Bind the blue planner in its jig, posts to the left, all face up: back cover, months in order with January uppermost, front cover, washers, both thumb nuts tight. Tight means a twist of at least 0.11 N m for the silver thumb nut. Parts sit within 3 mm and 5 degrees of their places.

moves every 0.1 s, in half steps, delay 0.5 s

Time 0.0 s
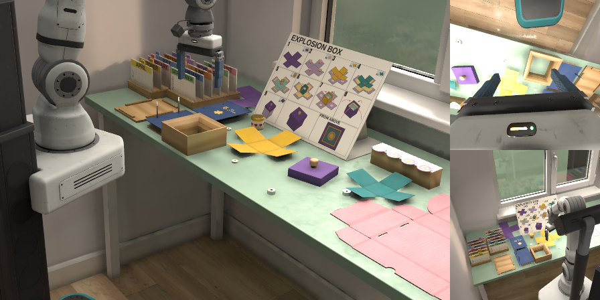C524 R482634662500600499417500555110e418520626

hold
R500496500
R500484500e500484500
R500468500e500466500
R500452500e500454500
R500444500e495452497
R500444500e495454497
R500454500e499456498
R500458500e500458500
R500460500e501458502
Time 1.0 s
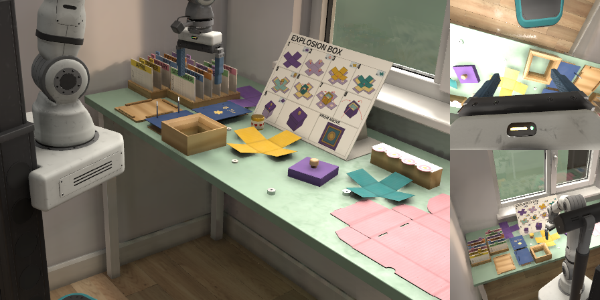C524 R482630662500600499417500555110e418515626

R500458500e500458500
R500460500e501458502
R500462500e501458502
R499470498e507458505
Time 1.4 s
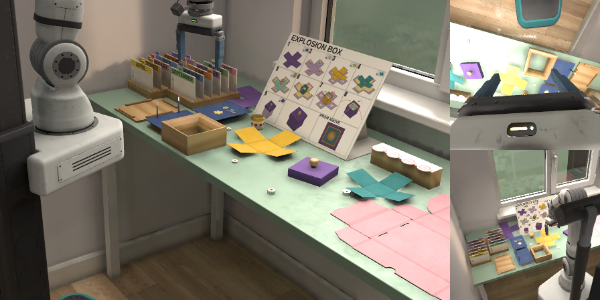C524 R482619662500600499417500555110e417505625

hold
R500496500
hold
hold
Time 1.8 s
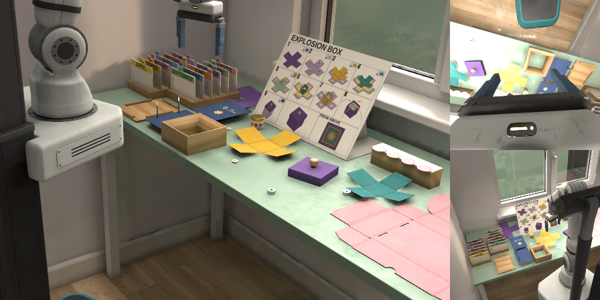C524 R482610662500600499417500555110e418497625

hold
hold
B506500506
B517500516
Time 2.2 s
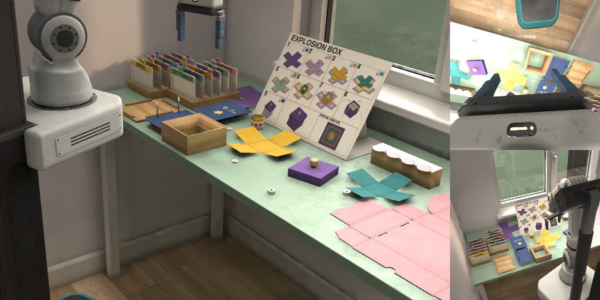C524 R482608662500600499417500555110e418493626

B528501528
B534501537
R500500503 B532500539
B524501535
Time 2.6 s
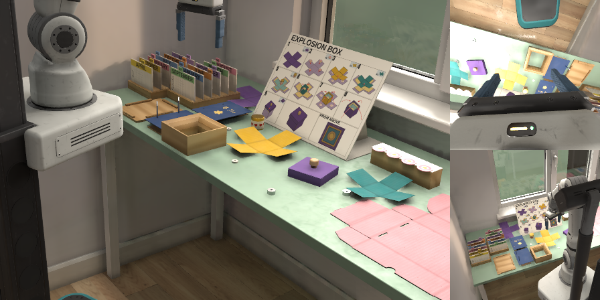C524 R482607662500600499417500555110e419493626

B512502523
hold
R501498494
hold
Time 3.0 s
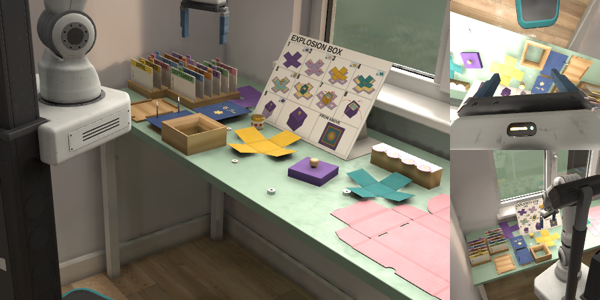C524 R485607677500600499414500551110e424493638

hold
hold
hold
R495506507500494500500 B500500500
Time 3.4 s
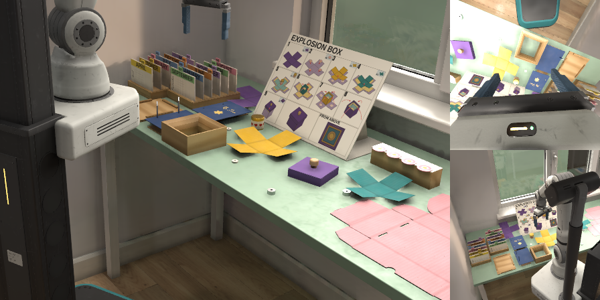C524 R485607684500600499412500547110e425493641

R488514517500488500500
R477526532500478500500
R469536541500468500500
R466542549500462500500
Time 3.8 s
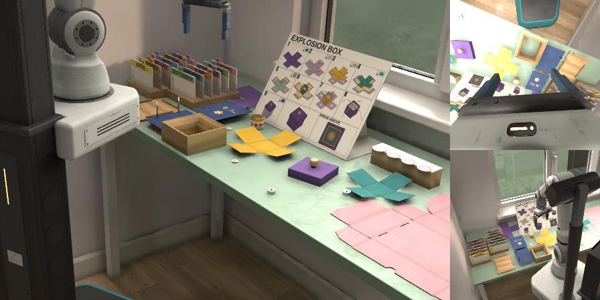C524 R486607684500600499412500547110e425494641

R464544553500460500500
R461546556501460502500
R459546554501460502500
R461546553503460500500
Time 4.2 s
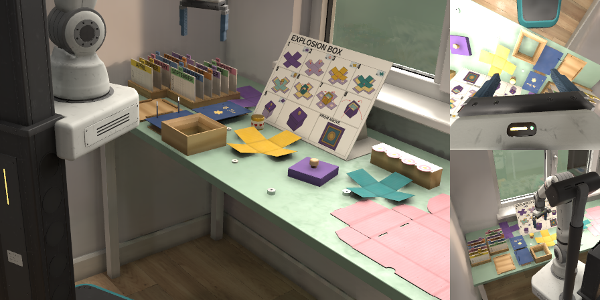C524 R482611688500600499407500537110e427494645

R462546555502460499500
R461546556500460500500
R461546556501458502500
R461546553501458502500
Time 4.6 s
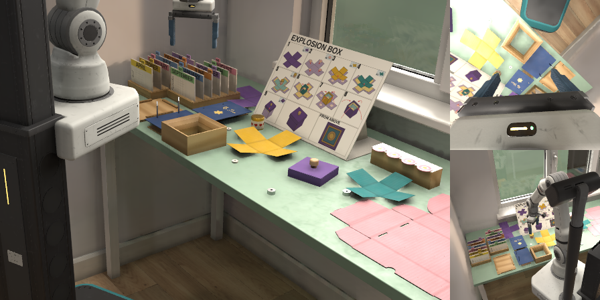C524 R475621700500600499400500509110e431497654

R463546552503460500500
R462552555502460499500
R464562551500462500500
R469572541501470502500
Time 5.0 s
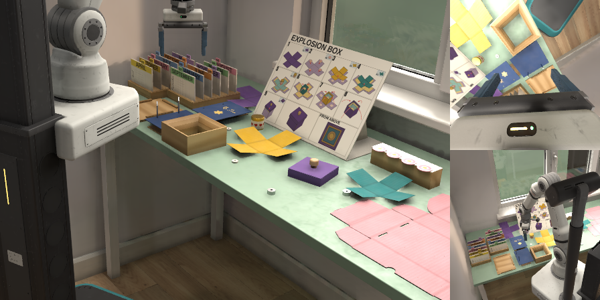C524 R467630711500600499402500480110e433501665

R480576529501478502500
R489576515500488500500
R495572507502494499500
R498558501
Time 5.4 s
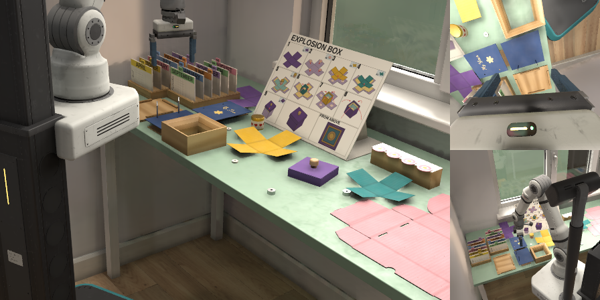C524 R459641722500600500412500452110e434507678

R499542498
R500524500
hold
R500500500
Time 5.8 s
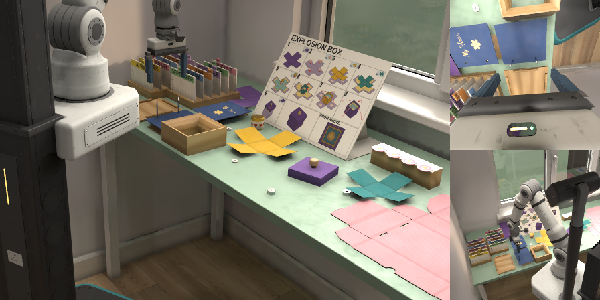C524 R455656727500600499420499440110e438517691

hold
hold
hold
R500510500498500501489
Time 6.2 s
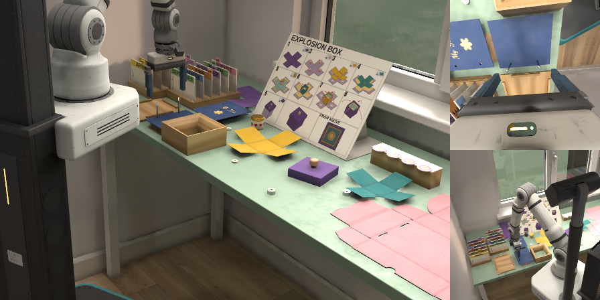C524 R455664728500600500420500440110e440521695

R502522499
R502538499
R502548499498498501500
R502552499
R503552500
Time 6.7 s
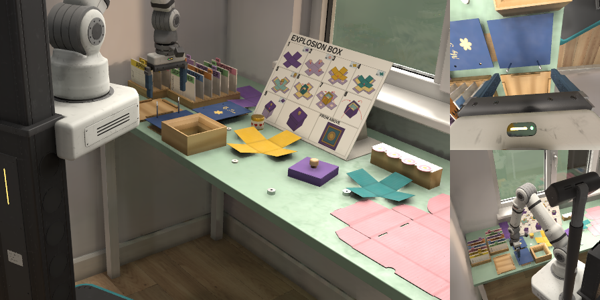C524 R455664728500600500420500440110e440521695

R500542500
R499530498
R499516498
hold
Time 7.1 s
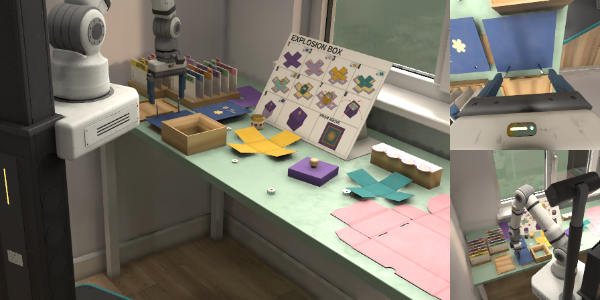C524 R455672728499600499421498439099e443528701

hold
hold
R500498500500500500460
R500498500500500500460
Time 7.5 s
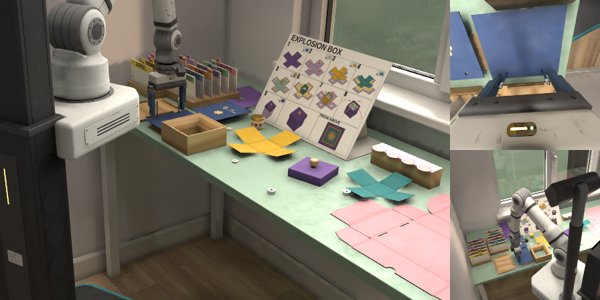C524 R455681727499600499421498439099e445534704

R500500500500500500460
R500500500500500500460
R500500500500500500490
R500500500500500500490
R500500500500500500490
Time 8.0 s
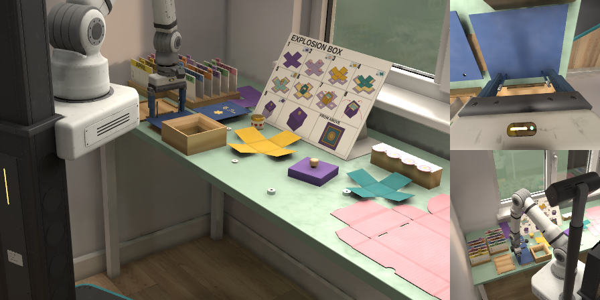C524 R456681728499600499421499439091e445534704

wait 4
R500486500
R497472505
R479466528
R457472554
R442484577
R435494588
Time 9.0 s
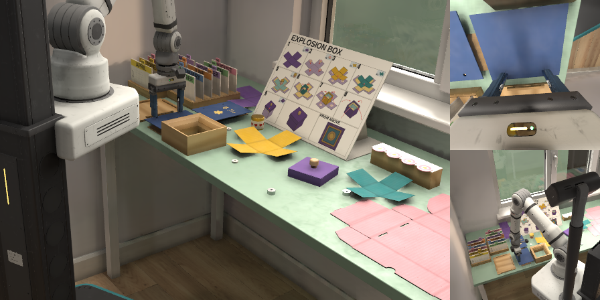C524 R456680728499600499421499439084e444533704

R432500590
R432502590500500500500
R437510581
R450518568
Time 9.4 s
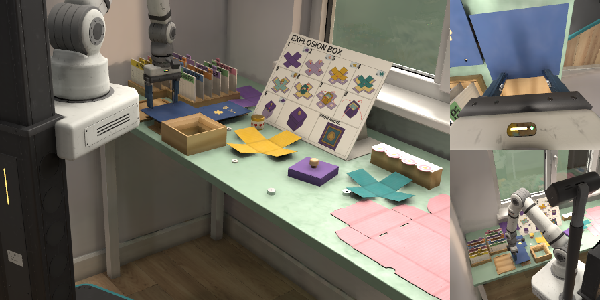C524 R448674737499600499421499439084e437530705

R469526541
R486530517
R497520503
hold
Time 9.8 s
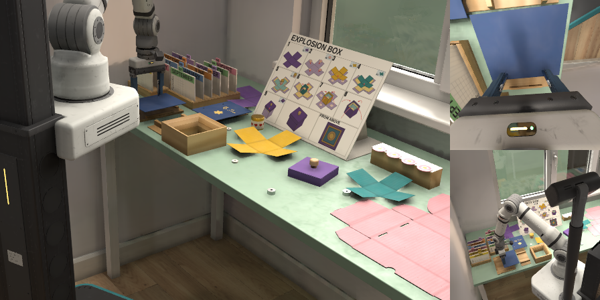C524 R435675755500600498421499439084e426536712

hold
hold
hold
R503506500
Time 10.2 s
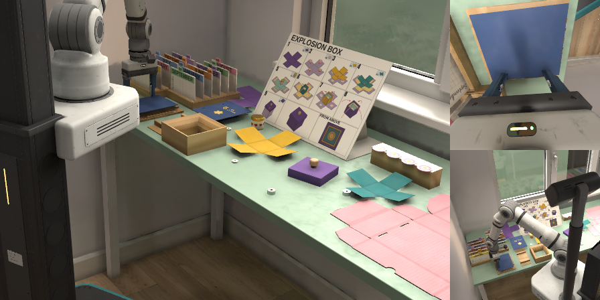C524 R430680761499600499420499439084e423542716

R504512502498502501500
R504514502
R501514502
R500510500
R500510500
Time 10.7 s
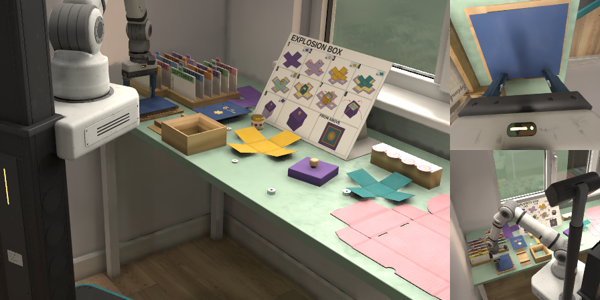C524 R430680761499600499420499439084e423542716

R500508500497500500500
hold
hold
R499508498498500501515
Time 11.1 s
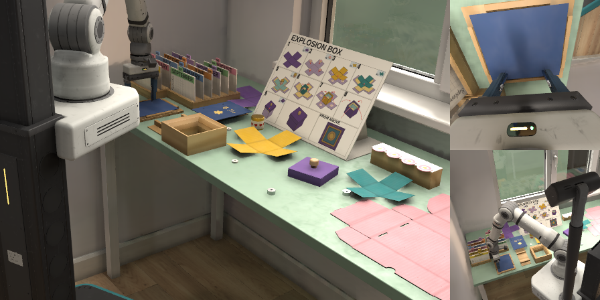C524 R431683761499600498420498440084e424545718

hold
hold
hold
R500500500
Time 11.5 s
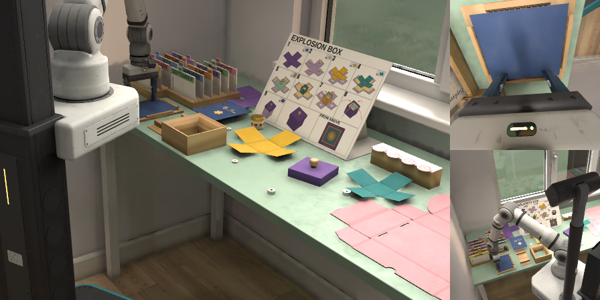C524 R431684761500600498420499440084e424545718

hold
hold
hold
R500486500
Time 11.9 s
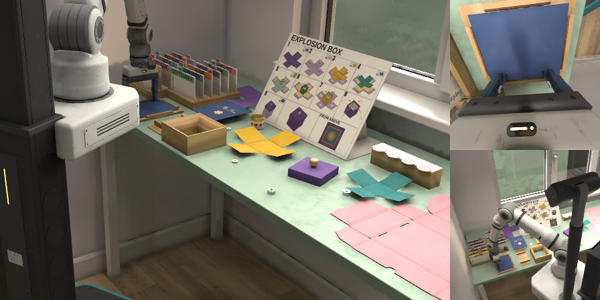C524 R431685761500600498420498440099e424546718

R500472500
R500452500
R500440500
R500444500
R500462500
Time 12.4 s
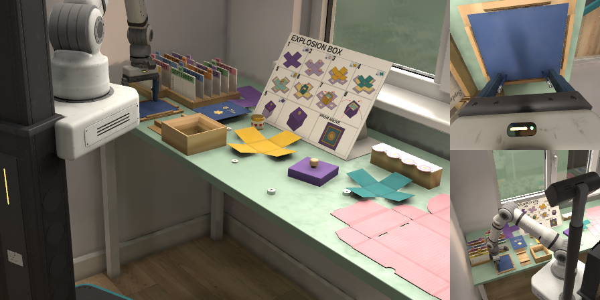C524 R431684761499600497420498440099e424545718

R500480500
hold
hold
hold
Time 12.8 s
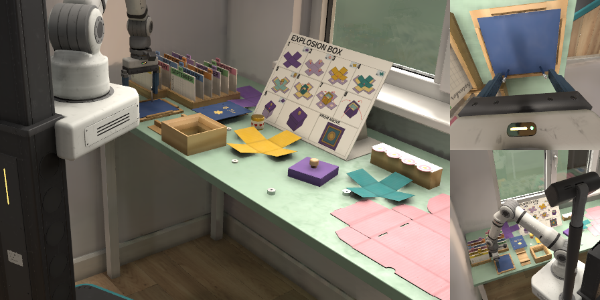C524 R431674761499600498420498440099e423537713

R505488506503500503460
R509472514505500503460
R515446524509500505460
R520430533512500508460
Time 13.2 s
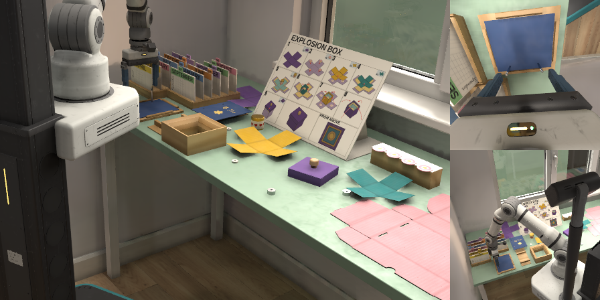C524 R431671761499600497420498440099e423535712

R531420547516500513460
R541424559517500514460
R551440574519500513460
R557460585519500513462
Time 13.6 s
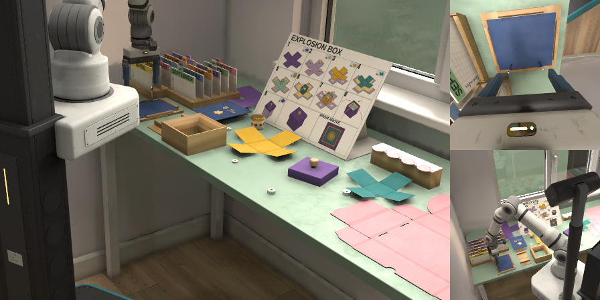C524 R432667763498600500420498440090e424532710

R561480589519500513500
R564490590519500513500
R564496590517500512500
R563500588517500512500
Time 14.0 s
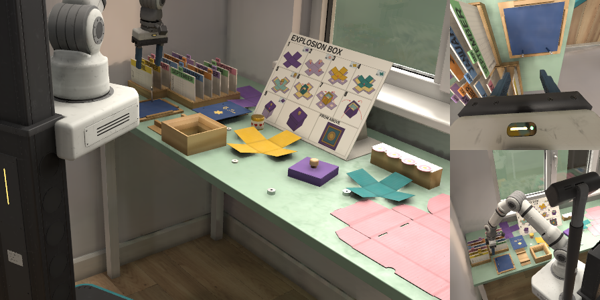C524 R439651774489599511420498440054e430528705

R554516575516500510500
R543534558514500507500
R522542533
R509536514
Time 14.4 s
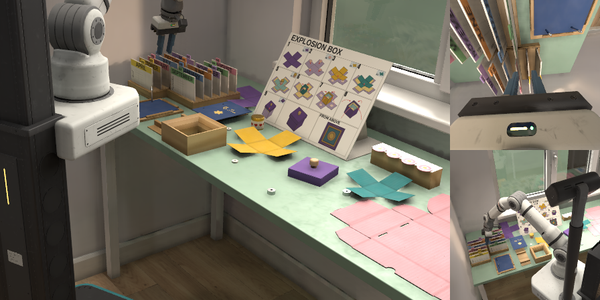C524 R452647792480595523420498439020e439538710

R500520503
R499508498
hold
hold
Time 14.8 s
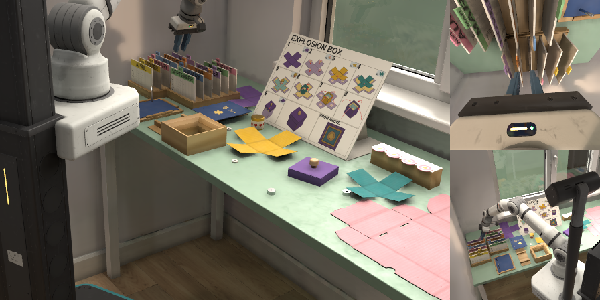C524 R462651806474591532421499439020e446552715

R503510497501502502500
R505526496
R506546495
R504554499
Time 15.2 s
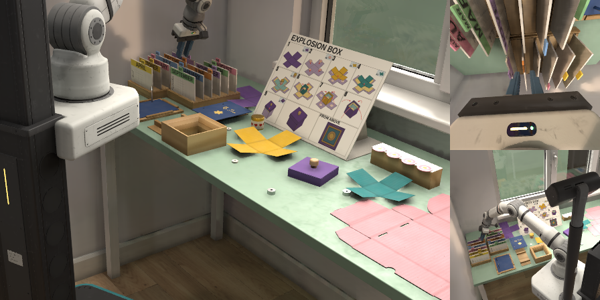C524 R462655807474591532421499439020e446554716

R503550497
R502538499
R500520500
hold
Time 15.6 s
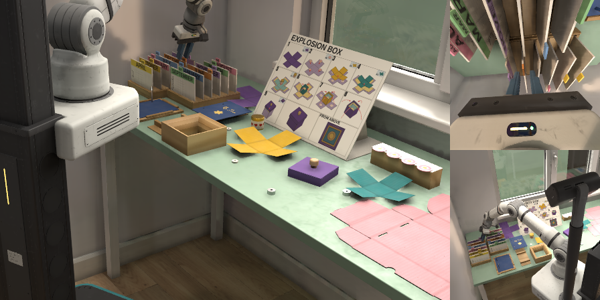C524 R463659807474591533420499440020e447557717

hold
hold
R499498498500500500480
hold
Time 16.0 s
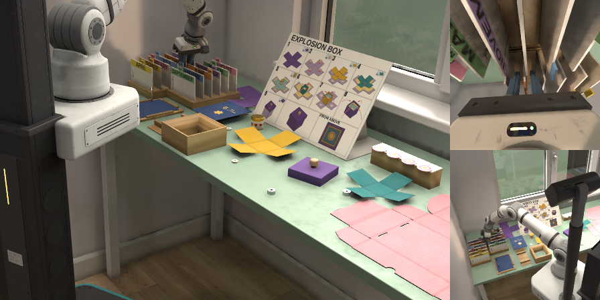C524 R463668807473591533420499440020e448562718

hold
R500500500
hold
hold
hold
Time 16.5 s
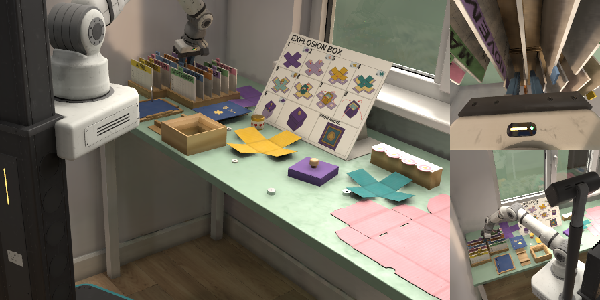C524 R463668807474591533420499440013e448562718

hold
R500484500
R500464500
R500434500
R500412500
R500394500
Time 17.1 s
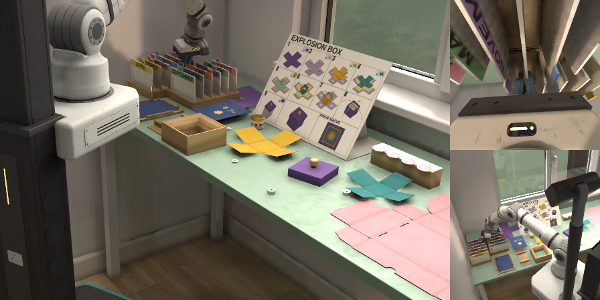C524 R463668807474591533420499440003e448562718

R499386498501502502500
R494392489501508507500
R488410476502512514500
R483442464502520522500
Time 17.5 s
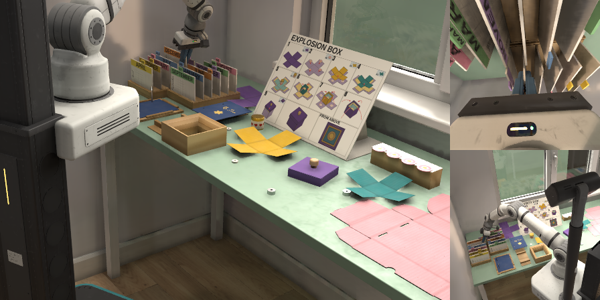C524 R463657807474591533420499440003e447554716

R479472455503524526500
R476492452503528529500
R474498454504528530500
R476498452504528530500
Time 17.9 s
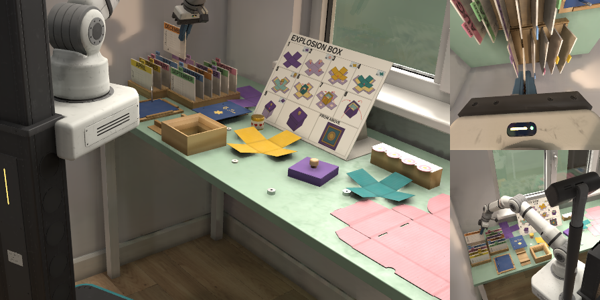C524 R462635804471589535417496444003e445541709

R476498452503526529500
R476498452503526529500
R477500454503526529500
R479500453504528530500
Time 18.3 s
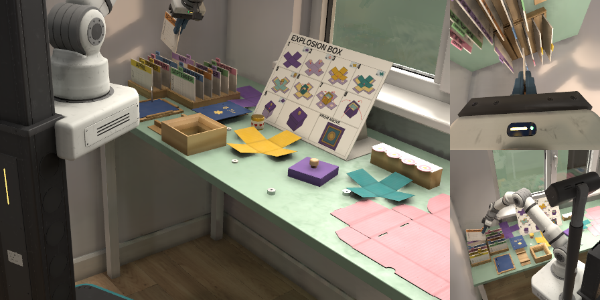C524 R457632795462581544410480460003e445531702

R477502454504528530500
R478504451503528529500
R478506451503526529500
R478510451505526527500
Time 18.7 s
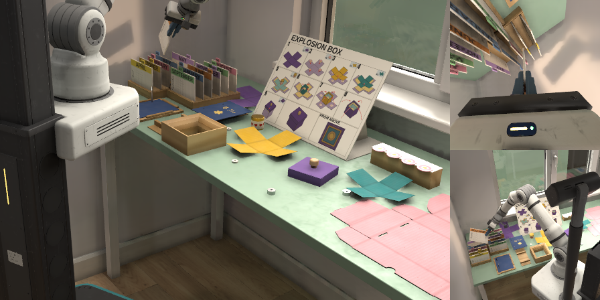C524 R452632785456572554410462477003e446525696

R476514452505526527500
R479518453503528529500
R478522451504528530500
R478526451504528530500
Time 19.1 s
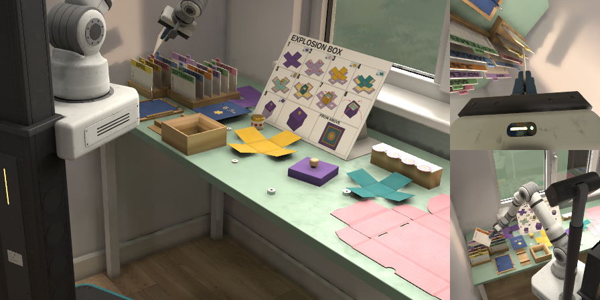C524 R448632776454560565417444493003e447522692

R478530451505526527500
R478536448505526527500
R478542448503528529500
R478546448503528529500
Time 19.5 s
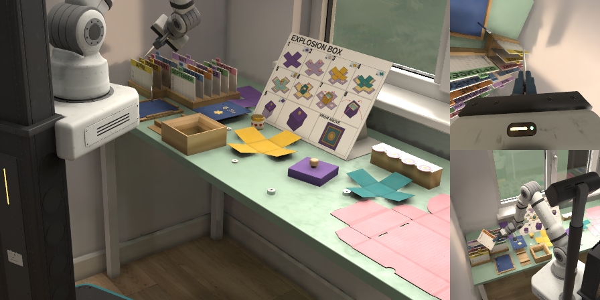C524 R443636766457549576431428507003e449522691

R476550450505528527500
R477552447506528529500
R478554448506526529500
R479558453503524526500
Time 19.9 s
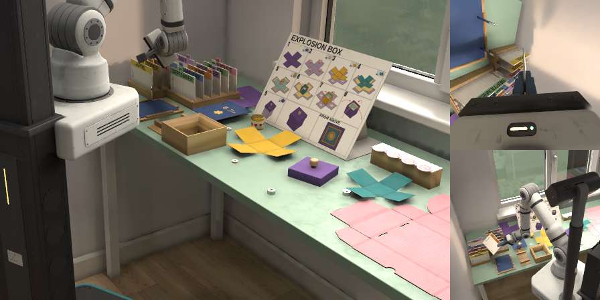C524 R439643755464539585449416517003e453529696

R481560458502522522500
R488554473502514514500
R495542488
R499524498
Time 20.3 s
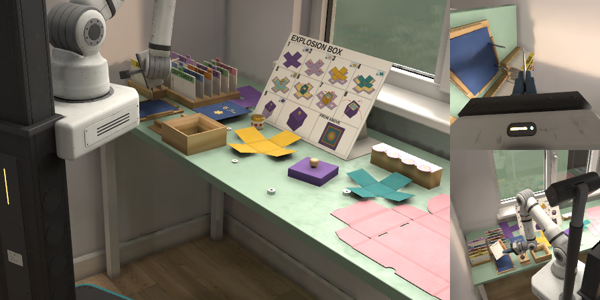C524 R434654745474529592472407522003e458546705

hold
hold
hold
R500488500
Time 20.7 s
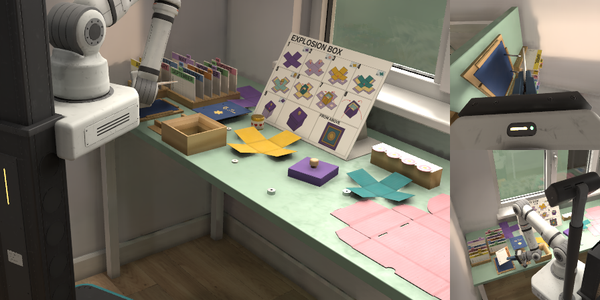C524 R432664739481526595484404523003e461563712

R497478503502500499500
R492478512502502496500
R487488519502502496500
R488502517502500496500
